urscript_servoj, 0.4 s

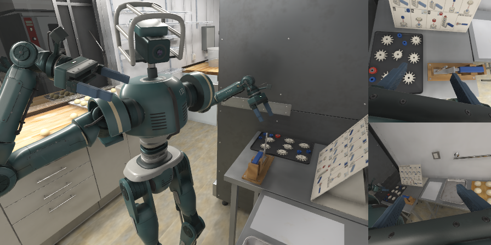R joints 43 78 42 134 -52 87 31, 230 -243 553, 67 64 -37, 67 -74 -8, 110. L joints -47 38 79 125 -99 89 -16, 238 540 226, 58 1 -81, 2 -100 0, 92. Torso joints 488. Base. Camera 721 -463 677, -68 60 -41, 68 73 -5
servoj([0.7443, 1.3545, 0.7399, 2.3442, -0.9108, 1.5191, 0.5468]) # right
rq_move(0) # right
servoj([-0.8129, 0.6572, 1.3830, 2.1843, -1.7265, 1.5491, -0.2729]) # left
rq_move(41) # left
set_torso([0.488])
set_base([0.000, 0.000, 0.0000])

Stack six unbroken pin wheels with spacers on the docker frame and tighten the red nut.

servoj([-0.7906, 0.5446, 1.1956, 2.1158, -1.9680, 1.3792, -0.2168]) # left
rq_move(139) # left
